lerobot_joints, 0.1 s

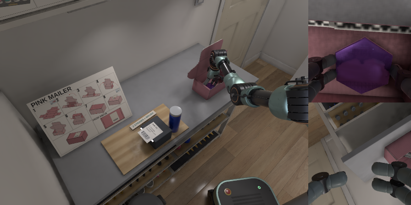R joints -6 30 118 59 -69 -87, 487 -207 140, 48 56 -68, -31 83 47, 30, tips 0 -24 130, 12 23 130, -12 23 131. L joints 43 0 47 0 -89 -57, 631 232 25, 1 -1 -100, -53 84 -1, 73, tips 0 50 145, 12 -40 147, -12 -40 147. Torso joints 775. Base. Camera -222 700 913, 65 -9 -76, -13 -99 0
{"right_j1.pos": -6.1, "right_j2.pos": 30.2, "right_j3.pos": 118.1, "right_j4.pos": 58.8, "right_j5.pos": -68.8, "right_j6.pos": -86.5, "right_grip.pos": 23, "right_thumb_x.pos": 0.0, "right_thumb_y.pos": -24.0, "right_thumb_z.pos": 129.5, "right_index_x.pos": 11.5, "right_index_y.pos": 22.7, "right_index_z.pos": 130.3, "right_middle_x.pos": -11.5, "right_middle_y.pos": 22.7, "right_middle_z.pos": 130.7, "left_j1.pos": 42.8, "left_j2.pos": -0.3, "left_j3.pos": 47.5, "left_j4.pos": 0.3, "left_j5.pos": -89.3, "left_j6.pos": -57.5, "left_grip.pos": 58, "left_thumb_x.pos": 0.0, "left_thumb_y.pos": 50.4, "left_thumb_z.pos": 145.0, "left_index_x.pos": 11.5, "left_index_y.pos": -40.0, "left_index_z.pos": 146.8, "left_middle_x.pos": -11.5, "left_middle_y.pos": -40.0, "left_middle_z.pos": 146.9, "t1.pos": 774.8, "forward.pos": 0.0, "left.pos": 0.0, "turn_left.pos": 0.0}

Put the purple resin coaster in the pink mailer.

{"right_j1.pos": -6.1, "right_j2.pos": 30.3, "right_j3.pos": 118.1, "right_j4.pos": 58.8, "right_j5.pos": -68.8, "right_j6.pos": -86.5, "right_grip.pos": 24, "right_thumb_x.pos": 0.0, "right_thumb_y.pos": -23.8, "right_thumb_z.pos": 129.1, "right_index_x.pos": 11.5, "right_index_y.pos": 22.9, "right_index_z.pos": 130.4, "right_middle_x.pos": -11.5, "right_middle_y.pos": 22.4, "right_middle_z.pos": 130.2, "left_j1.pos": 43.2, "left_j2.pos": -0.3, "left_j3.pos": 46.0, "left_j4.pos": 0.5, "left_j5.pos": -88.3, "left_j6.pos": -57.6, "left_grip.pos": 46, "left_thumb_x.pos": 0.0, "left_thumb_y.pos": 43.2, "left_thumb_z.pos": 145.2, "left_index_x.pos": 11.5, "left_index_y.pos": -34.7, "left_index_z.pos": 146.4, "left_middle_x.pos": -11.5, "left_middle_y.pos": -34.7, "left_middle_z.pos": 146.5, "t1.pos": 774.8, "forward.pos": 0.0, "left.pos": 0.0, "turn_left.pos": 0.0}
